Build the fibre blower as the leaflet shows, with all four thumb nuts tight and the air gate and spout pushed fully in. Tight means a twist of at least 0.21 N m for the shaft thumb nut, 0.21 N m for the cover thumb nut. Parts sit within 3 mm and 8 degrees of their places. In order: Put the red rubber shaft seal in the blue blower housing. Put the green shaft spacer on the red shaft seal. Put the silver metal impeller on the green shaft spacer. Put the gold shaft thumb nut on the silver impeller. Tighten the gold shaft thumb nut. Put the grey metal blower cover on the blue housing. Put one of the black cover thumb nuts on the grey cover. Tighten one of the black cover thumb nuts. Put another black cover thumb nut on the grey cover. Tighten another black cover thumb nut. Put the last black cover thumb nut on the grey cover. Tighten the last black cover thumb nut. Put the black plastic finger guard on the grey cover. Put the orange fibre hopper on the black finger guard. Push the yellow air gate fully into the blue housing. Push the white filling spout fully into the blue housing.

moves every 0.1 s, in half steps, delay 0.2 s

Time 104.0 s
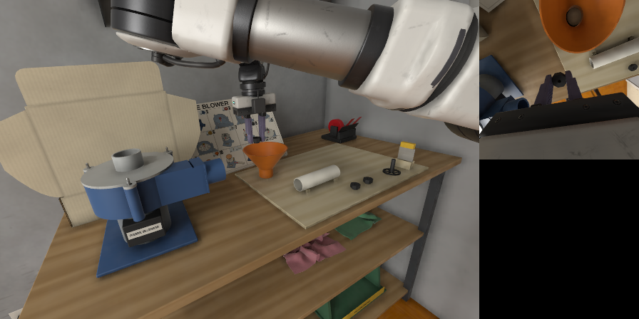C521 R508545400500600500595500532025e484481313

R413470476500464500500e490518464
R412472474500464500500e497502468
R410472475499464503500e502490474
R410472475499462503500e503488480
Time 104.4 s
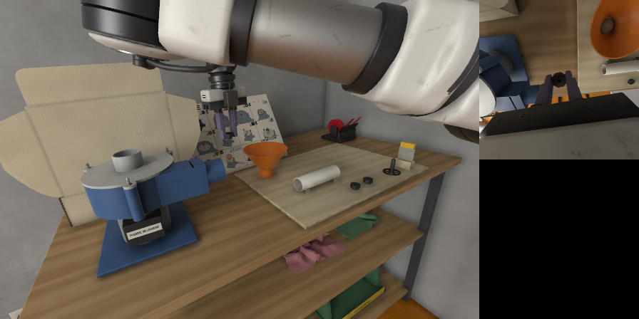C521 R486538394501600500580499560025e482482303

R410472475500462500500e503488485
R413474476500464500500
R415476477500464500500
R421484478499466503500
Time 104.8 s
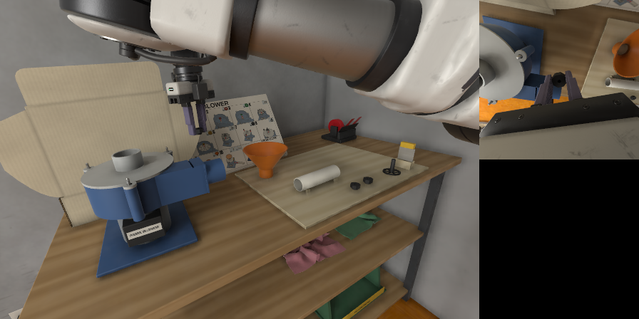C521 R469533389500600500563500578025e483480300

R432492482499470503500e502496504
R460508489500480500500
R486518496500490500500
R500518500
